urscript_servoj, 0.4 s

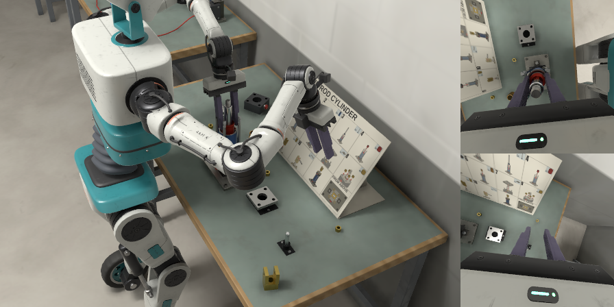R joints 99 76 -84 113 -100 92 24, 466 -407 308, 31 -13 -94, 17 -97 19, 36. L joints 103 11 -103 109 -82 64 6, 344 -63 210, 0 -21 -98, -100 -1 0, 41. Torso joints 383. Base. Camera -292 -1310 1278, 35 68 -65, 89 -45 1
servoj([1.7286, 1.3293, -1.4720, 1.9765, -1.7383, 1.6111, 0.4251]) # right
rq_move(183) # right
servoj([1.8006, 0.1957, -1.8029, 1.9063, -1.4376, 1.1172, 0.1110]) # left
rq_move(174) # left
set_torso([0.383])
set_base([0.000, 0.000, 0.0000])

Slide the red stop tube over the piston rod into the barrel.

servoj([1.7807, 0.1907, -1.8232, 1.9059, -1.4673, 1.0984, 0.1199]) # left
rq_move(195) # left
set_base([0.000, 0.000, -0.0002])
